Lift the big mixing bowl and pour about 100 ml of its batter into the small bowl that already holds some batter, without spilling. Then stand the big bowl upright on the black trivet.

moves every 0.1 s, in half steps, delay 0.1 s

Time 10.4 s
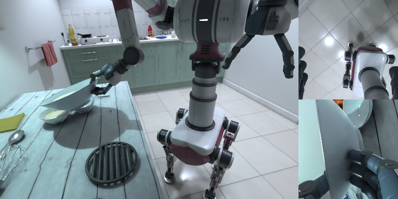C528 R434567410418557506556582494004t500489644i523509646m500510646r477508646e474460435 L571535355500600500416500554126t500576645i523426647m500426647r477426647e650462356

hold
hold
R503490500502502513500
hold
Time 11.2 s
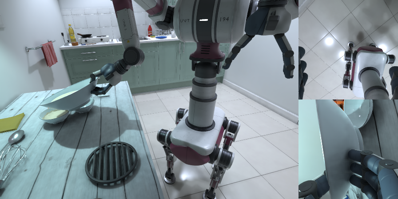C528 R434567409418556507556583493004t500489644i523509646m500510646r477508646e474461435 L571535355500600500416500554126t500576645i523426647m500426647r477426647e650462356

hold
hold
hold
hold
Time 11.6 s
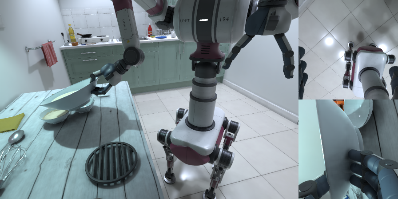C528 R434567409418556507556583493004t500489644i523509646m500510646r477508646e474461435 L571535355500600500416500554126t500576645i523426647m500426647r477426647e650462356

hold
R501490502501500512500
R500490503501500509500
R500488503502500506500
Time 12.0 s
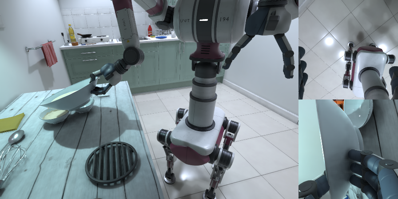C528 R434567410418557507556582493004t500489644i523509646m500510646r477508646e474460435 L571535355500600500416500554126t500576645i523426647m500426647r477426647e650462356

R500488503502498503500
R498486501503498500500
R498486501503500500500
R497486502501500502500
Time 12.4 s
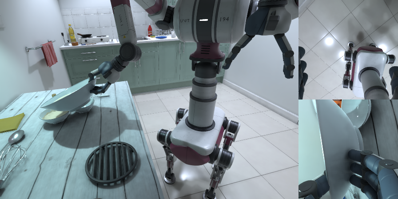C528 R433566410422562506562578495004t500489644i523509646m500510646r477508646e472458439 L571535355500600500416500554126t500576645i523426647m500426647r477426647e650462356

R498486501502498503500
R498486501502498503500e484492519
R500490500502500506500e485496513
Re502496499
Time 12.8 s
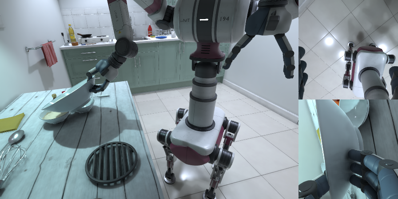C528 R432565410427568506567574495004t500489644i523509646m500510646r477508646e468456444 L571535355500600500416500554126t500576645i523426647m500426647r477426647e650462356

R503492500e513494491
Re515492489
Re515492489
Re515494489
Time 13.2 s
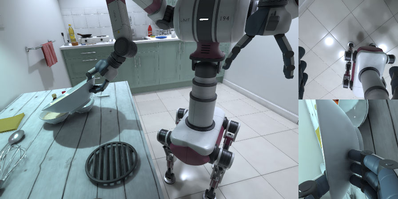C528 R432565410427568506568573495004t500489644i523509646m500510646r477508646e467457445 L571535355500600500416500554126t500576645i523426647m500426647r477426647e650462356

Re515494489
Re515494489
Re515494489
Re515494489
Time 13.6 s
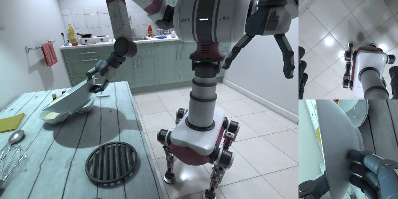C528 R432565410427568506568573495004t500489644i523509646m500510646r477508646e467457445 L571535355500600500416500554126t500576645i523426647m500426647r477426647e650462356

Re515494489
Re515494489
Re513494488
Re515494487
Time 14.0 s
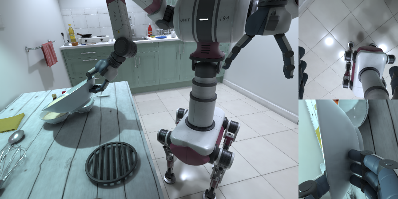C528 R432565410427568506568573495004t500489644i523509646m500510646r477508646e467456445 L571535355500600500416500554126t500576645i523426647m500426647r477426647e650462356

R503492500e514494485
Re515496487
Re512496486
Re515496487
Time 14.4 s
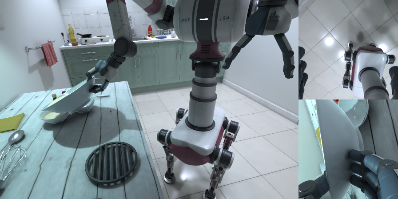C528 R432565410427568506568573495004t500489644i523509646m500510646r477508646e467456445 L571535355500600500416500554126t500576645i523426647m500426647r477426647e650462356

R504492499e514494485
Re515494487
Re515496487
Re513496488
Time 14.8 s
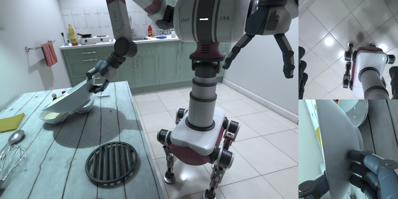C528 R432565410427568506568573495004t500489644i523509646m500510646r477508646e467457445 L571535355500600500416500554126t500576645i523426647m500426647r477426647e650462356

Re511496487
Re513494488
Re515494487
Re515494487
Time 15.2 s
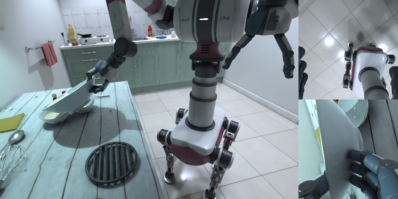C528 R432566410427568506568573495004t500489644i523509646m500510646r477508646e466457445 L571535355500600500416500554126t500576645i523426647m500426647r477426647e650462356

Re515494487
Re515494487
Re517494486
Re517494486
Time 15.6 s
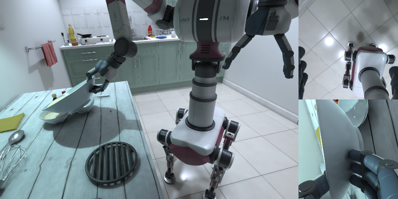C528 R432566410427568506568573495004t500489644i523509646m500510646r477508646e466457445 L571535355500600500416500554126t500576645i523426647m500426647r477426647e650462356

Re517494486
Re517494486
R504492502e517494483
Re517494486
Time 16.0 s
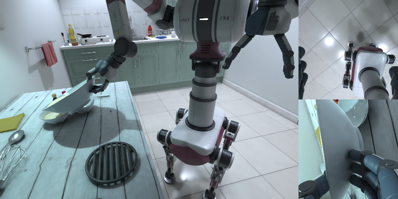C528 R432566410427568506568573495004t500489644i523509646m500510646r477508646e466457445 L571535355500600500416500554126t500576645i523426647m500426647r477426647e650462356

Re515496487
Re513496488
R503492500e512496486
Re511498487
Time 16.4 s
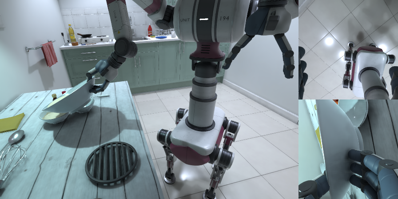C528 R432566410427568506568573495004t500489644i523509646m500510646r477508646e467456445 L571535355500600500416500554126t500576645i523426647m500426647r477426647e650462356

Re513496488
Re513496488
Re513496488
Re513496488
